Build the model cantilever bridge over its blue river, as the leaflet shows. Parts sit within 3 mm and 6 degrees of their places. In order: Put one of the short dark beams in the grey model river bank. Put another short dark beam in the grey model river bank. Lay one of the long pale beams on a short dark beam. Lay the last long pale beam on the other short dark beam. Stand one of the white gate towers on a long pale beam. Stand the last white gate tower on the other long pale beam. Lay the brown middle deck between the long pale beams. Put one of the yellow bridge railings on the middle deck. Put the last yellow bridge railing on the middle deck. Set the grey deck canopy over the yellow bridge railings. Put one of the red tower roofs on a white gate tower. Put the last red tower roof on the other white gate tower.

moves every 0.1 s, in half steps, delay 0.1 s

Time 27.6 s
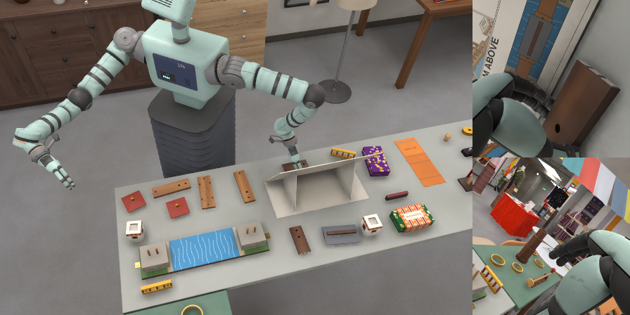C550 R356776452544586473553451431076t513495604i518584606m503584605e346765544 L571856532533594508477500597045t513490605i517432605m503432605e573748530

L483434500492506501500i500514498m500509498
L471416497485512500500t501478496i500513498
L459422495477516503500t501480496i500512498
L450436494474518504500t501482498i499511499m500508499
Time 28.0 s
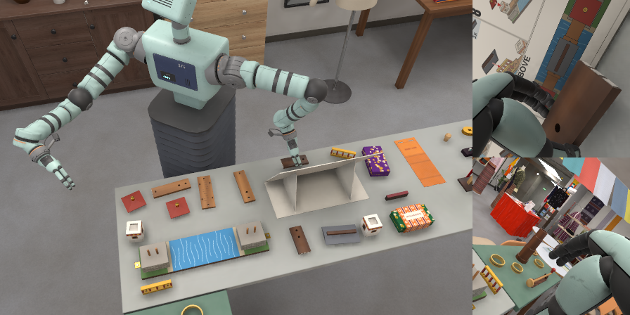C550 R356775452544586473553451431076t513495604i518584606m503584605e346765544 L568843531533594502481505598044t513490604i518433605m504432605e573738529

L448448493472520505500t501484498i499509499m500507499
L448454493470524506500t501485498i499508499m500506499
L448458493470524506500t501486498
L446460494472524505500t500487498i500507499
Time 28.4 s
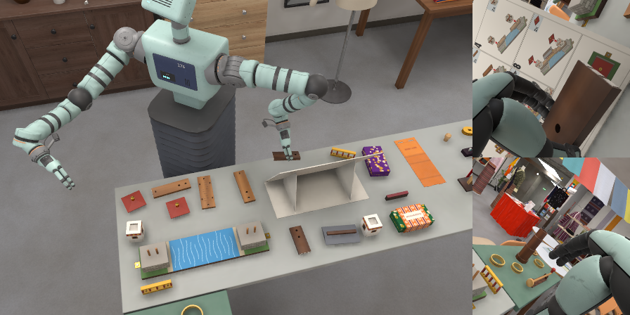C550 R356776452544586473553451431076t513495604i518584606m503584605e346765544 L556831528528593478495524597045t513490605i517433605m503433605e573736531

L443462493473526507500t500486498i500508499
L445466492473528507500t500484498i500509499
L446468494473528507500t501482498i500510499m500507499
L448468493473528507500
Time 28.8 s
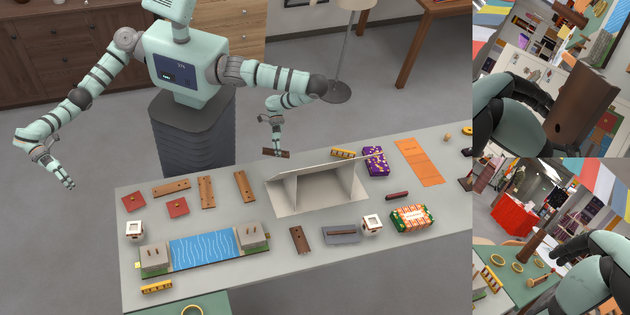C550 R356776452544586473553451431076t513495604i518584606m503584605e346765544 L543822525516587453514546588045t513490604i517433605m503433605e575740535

L448468493475528508500
L448470493475528508500
L448472493477528507500
L449472491477530507500
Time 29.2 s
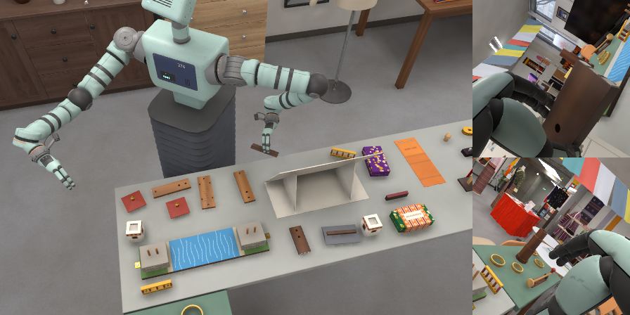C550 R356775452544586473553451431076t513495604i518584606m503584605e346765544 L532816523502578437526560575045t513490605i517432605m503432606e575741537

L451472490477532507500
L451472492479530506500t500484498
L451474490480530508500
L452474487480532508500
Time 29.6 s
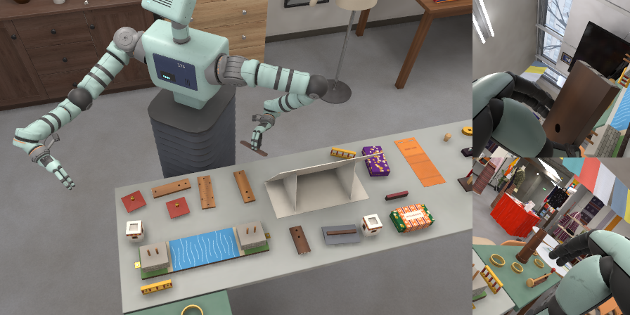C550 R356776452544586473553451431076t513495604i518584606m503584605e346765544 L520810520483566427538573557045t513490605i517433605m503432606e575742537

L453474487481532506500
L453474487482532503500
L453474487482532503500e492494471
L455476484482532503500
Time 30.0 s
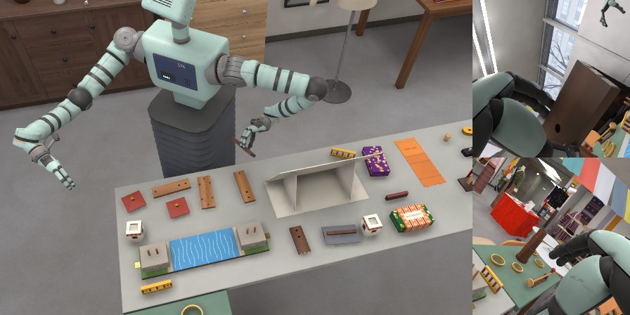C550 R356775452544586473553451431076t513495604i518584606m503584605e346766544 L508804516460553425547582532045t513490605i517433605m503433606e573741531

L456476481482534503500
L458474481482534503500
L458474481484532502500
L459474478485532500500
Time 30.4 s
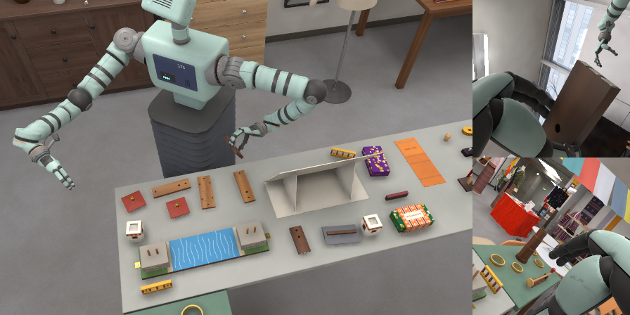C550 R356776452544586473553451431076t513495604i518584606m503584605e346766544 L498800512442543430550586511045t513490605i517433605m503433606e572739527

L460476475484534498500
L461476473483534496500
L462474470483532496500
L464474469483532494500
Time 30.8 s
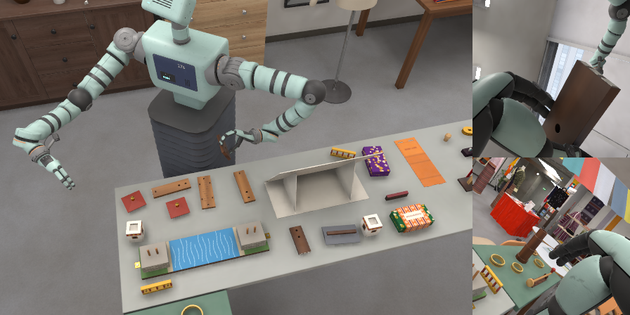C550 R356776452544586473553451431076t513495604i518584606m503584605e346766544 L489795507427536442551585488045t513490605i517433605m503433606e569735521

L465476467482532492500
L466476464484530492500
L469474461483530490500
L470474458482530488500
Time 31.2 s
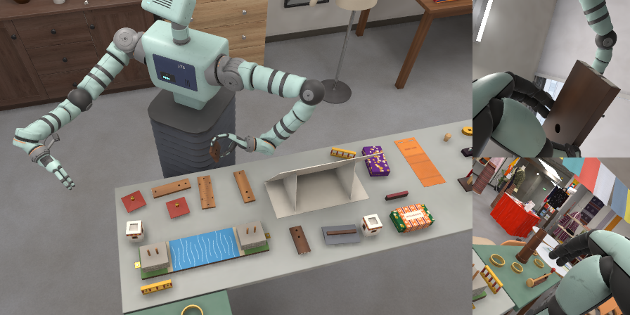C550 R356776452544586473553451431076t513495604i518584606m503584605e346766544 L481790499416534457550579464045t513490605i517433605m503433606e567731517

L470474454484528487500
L472474453483528485500
L475474450482528483500
L476474447482526483500
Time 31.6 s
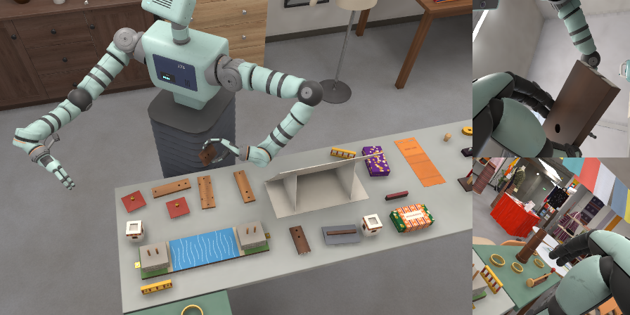C550 R356776452544586473553451431076t513495604i518584606m503584605e346766544 L474785489412538472547568443045t513490605i517433605m503433606e565730513

L478476442482524482500
L481476438481522480500e479510465
L483474436480520478500
L484474435479520476500
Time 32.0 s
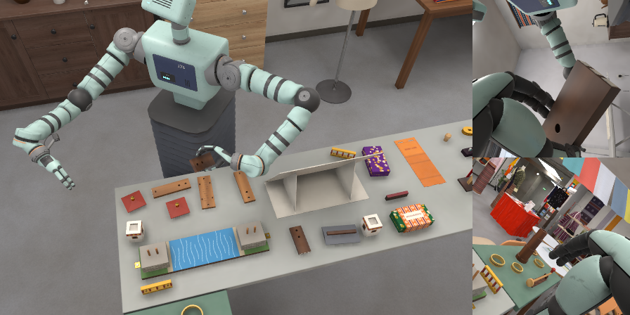C550 R356775452544586473553451431076t513495604i518584606m503584605e346765545 L469780474414549484542550424045t513490605i517433605m503433606e559733505

L489478431479518474500
L490476428479516474500
L491476426479514474500
L494478422479512474500
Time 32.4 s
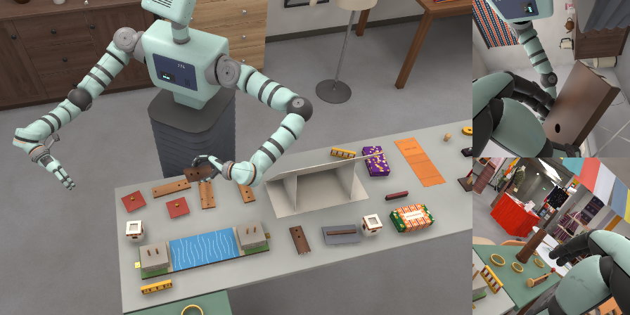C550 R356776452544586473553451431076t513495604i518584606m503584605e346766545 L467776460421561487538532413045t513490605i517433605m503433606e553735497

L497480419478510472500
L499480418476510473500
L503482421477508475500
L504486429480506478500
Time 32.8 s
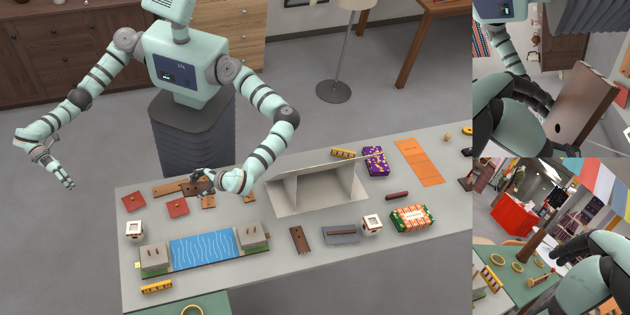C550 R356776451544586473553451431076t513495604i518584606m503584605e346766545 L467772441434573483534509406045t513490605i517433605m503433606e541734486

L503490445484504481500
L504492462486502486500
L501494482
hold
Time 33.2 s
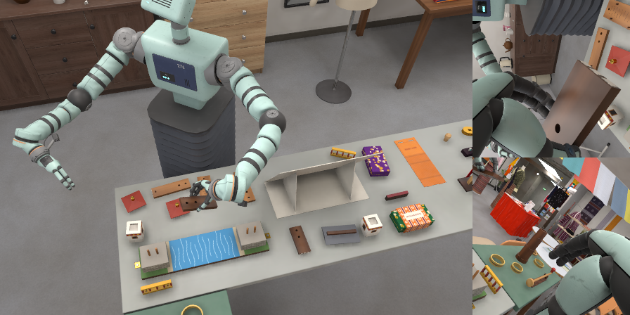C550 R356776451544586473553451431076t513495604i518584606m503584605e346766545 L468770427444579475531493405045t513490605i517433605m503433606e529731480

L502498504
hold
B500499500
B504491499
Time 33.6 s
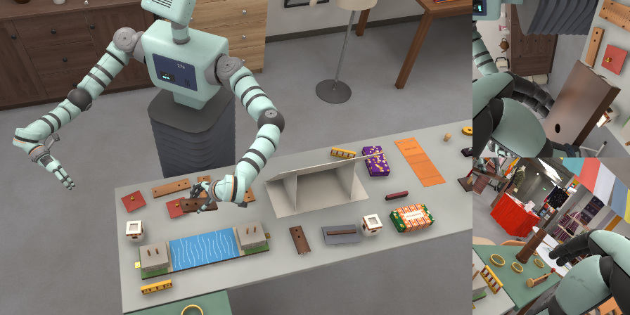C550 R356776452544586473553451431076t513495604i518584606m503584605e346766545 L468770426444579475531492405045t513490605i517433605m503433606e529731480

B509477496
B513465494
B515460493
L483494507 B514465494
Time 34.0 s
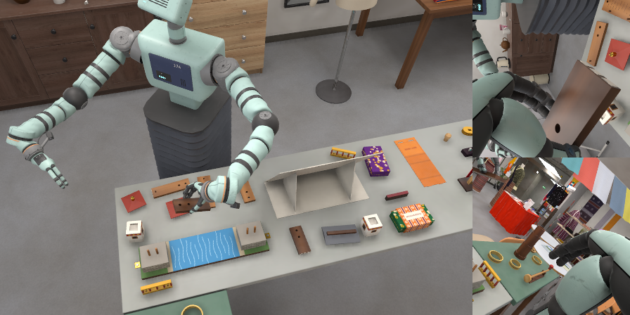C550 R343775454543586473552451430076t513495604i518584606m503584605e331765547 L455771427443579476530492405045t513490605i517433605m503433606e512731479

B509477496
hold
hold
hold
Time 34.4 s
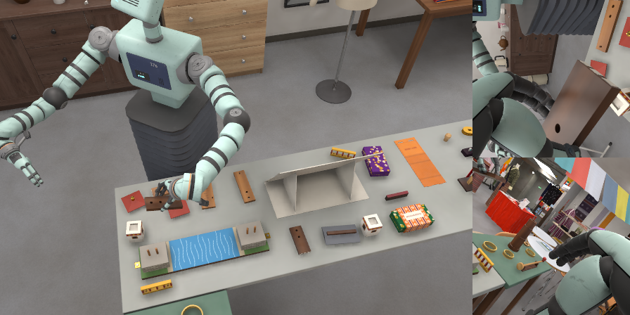C550 R328777456544585472551450429076t513495604i518584606m503584605e324766549 L440770428444580476529492405045t513490605i517433605m503433606e506731480

L505498502500500500500
hold
hold
hold
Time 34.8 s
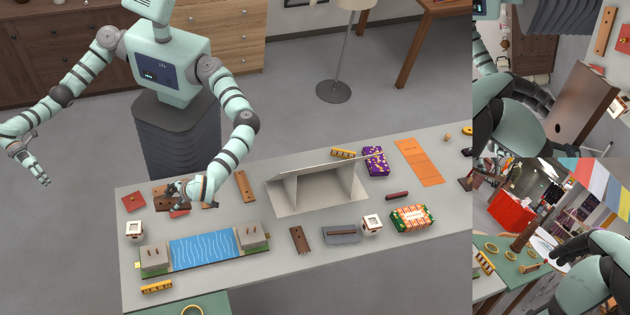C550 R334775455543586472552451429076t513495604i518584606m503584605e325766549 L446771427443579476529492405045t513490605i517433605m503433606e506731479

hold
hold
hold
R503498503 L503500503
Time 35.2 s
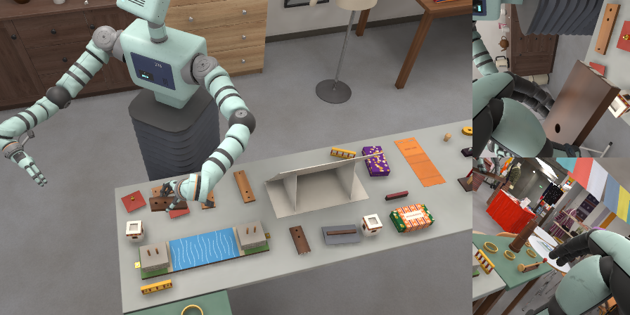C550 R332776455543586472551451430076t513495604i518584606m503584605e325766549 L444771428444579476529492405045t513490605i517433605m503433606e506731479

R497508503e502506495 L496506502e494512496
R494520502e500520494 L493516503e496524495
R496530502e498536494 L495528504e498538494
R499536503e496546495 L499536503e500544494
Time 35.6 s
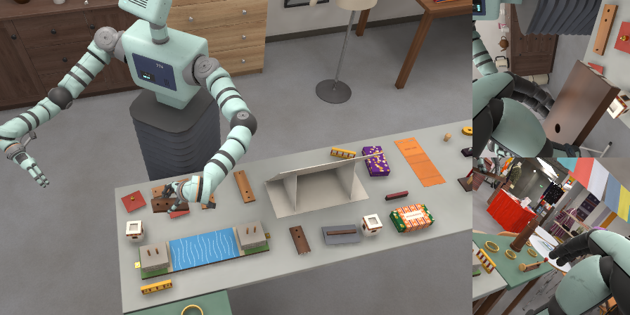C550 R332779455543586472551451429076t513495604i518584606m503584605e325771548 L444774428444579476529492405045t513490605i517433605m503433606e506736479

R502544504e497552497 L501544502500500500500e500548494
R502546504e496550495 L502546504e500548494
R502538504e494546496 L500538504e500544494
R500534504502500499500e493544494 L500532504e499542492
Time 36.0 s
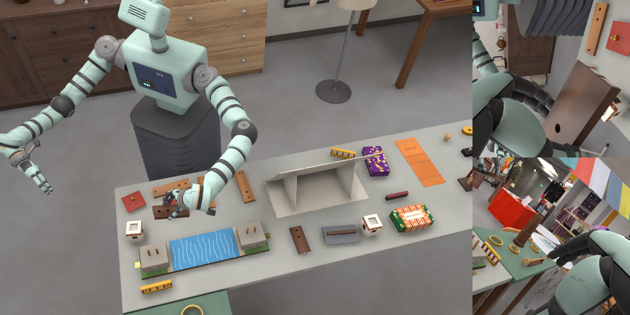C550 R333790455543586472551451429076t513495604i518584606m503584605e323783549 L444785427444579477529492405045t513490605i517433605m503433606e508746478

R499536503e493546494 L500534504e499542492
R499538503e491548495 L499538503502500499500e499544492
R499534503e490548497 L499534503e499544492
R499536503e490550497 L499534503e503544492
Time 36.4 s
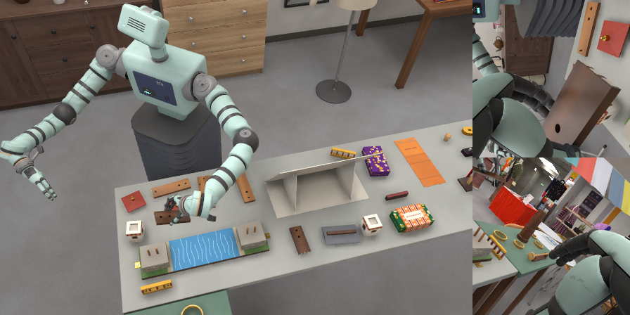C550 R332798455543586473551452429076t513495604i518584606m503584605e322791548 L444793427444580477529493405045t513490605i517433605m503433606e509753477

R502538504e490552496 L500538504e503546492
R502540504e490552496 L500540504e503548492
R499536503e488550496 L499534503e503544492
R499538503e488552496 L499536503e503546490
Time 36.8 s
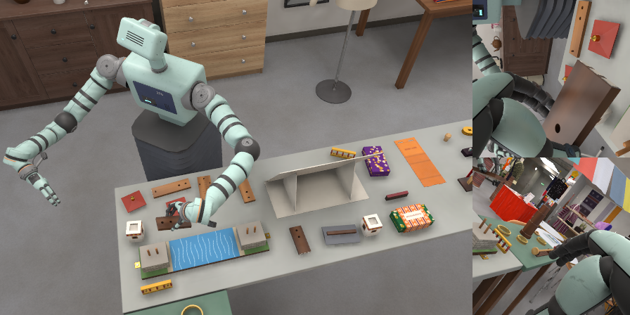C550 R332807455543586473551452429076t513495604i518584606m503584605e319803548 L444802427444580477529493405045t513490605i517433605m503433606e510763476

R500536504e488552496 L499536503e503548492
R500536504e486550497 L500538504e503548492
R499536503e486548497 L502536504e503546492
R501534502e483548496 L500536504e503546492
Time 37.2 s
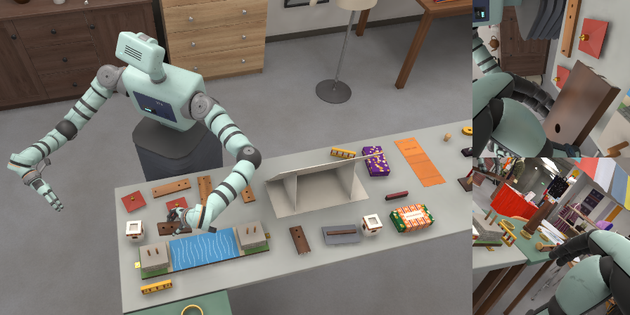C550 R332816455543586473551452429076t513495604i518584606m503584605e316815548 L444811427444580477529493405045t513490605i517433605m503433606e512773475

R502534504e481550497 L500534504e503546492
R500532504e480548498 L500530504e503548492
R500520504497500499500e477542496 L500520504499500503500e503544492
R502508504e481526497 L500508504e502530495
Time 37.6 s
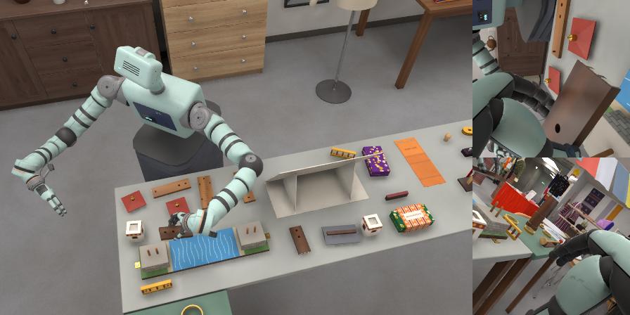C550 R332825455543586473551452429076t513495604i518584606m503584605e310828549 L444820427444580477529493405045t513490605i517433605m503433606e515785474

R502496506e490506497 Le498514496
L502494506
hold
hold
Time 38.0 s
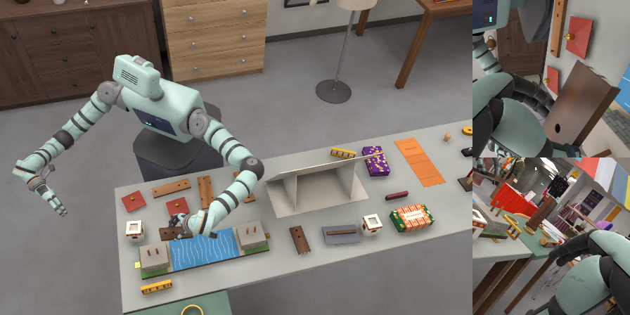C550 R333825455543586472551451429076t513495604i518584606m503584605e308829549 L444820428443579476529492405045t513490605i517433605m503433606e515786474

hold
L484502492503502492500
L470502484507502484500
L456502477509504479500
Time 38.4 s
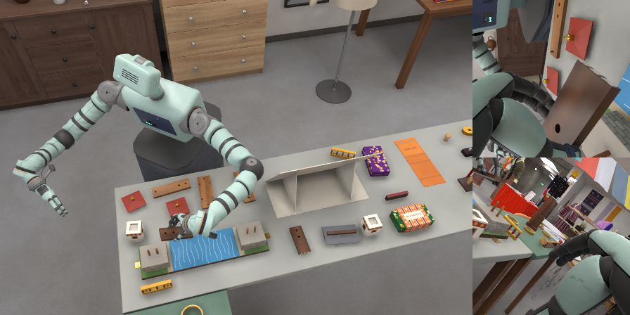C550 R333825455543586472551451429076t513495604i518584606m503584605e308829549 L443821427445580478528493404045t513490605i517433605m503433606e513786472

L448504474512504476500
L446506472512504476500
L449508475510504477500
L460512482507502480500
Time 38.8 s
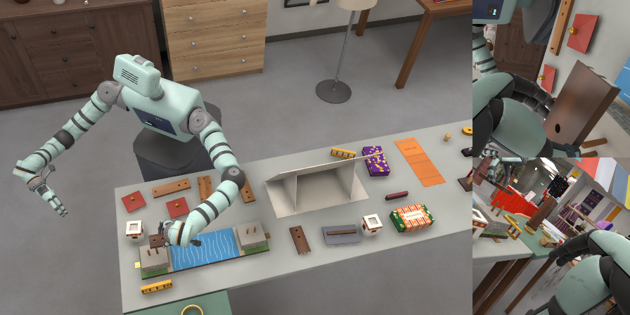C550 R333825455543586472551451429076t513495604i518584606m503584605e308829549 L433822421459590487524497403045t513490605i517433605m503433606e495787463

L473518487505502485500
L487520495
L496518502501500497500
L502510504
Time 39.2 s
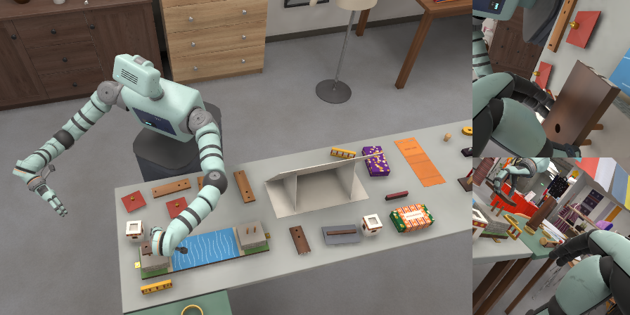C550 R333825455543586472551451429076t513495604i518584606m503584605e308829549 L427827417469595492522499402045t513490605i517433605m503433606e482787459

hold
hold
hold
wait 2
L500498506
